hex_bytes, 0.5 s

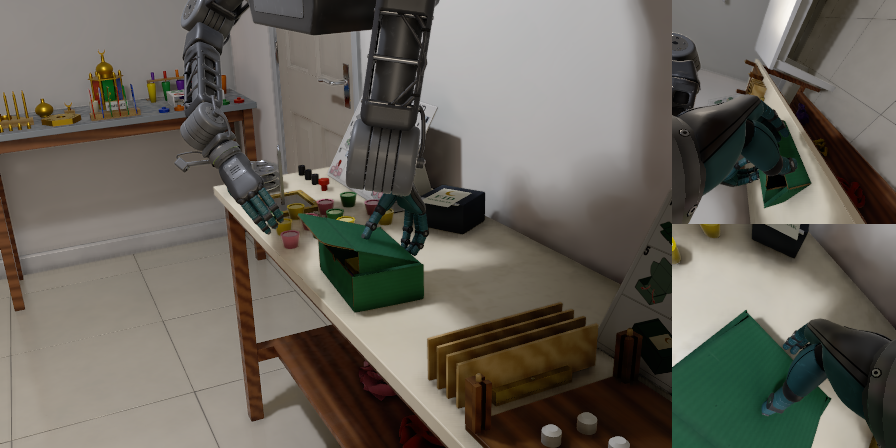R 74 540 1347, -42 87 -25, 75 49 45, 90, tips 17 -5 125, 21 99 126, 4 100 125, -12 100 121. L -167 488 1349, 44 87 21, -34 -5 94, 36, tips 15 -21 124, 21 -72 126, 4 -73 125, -12 -72 122. Base. Camera 1427, -2 35 94, 100 5 0

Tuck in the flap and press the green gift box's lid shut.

8038008526678127F018A7F18017FA800800800800800800800800800713626987814C1C8269F2800800800800800800800800800800800800800800800
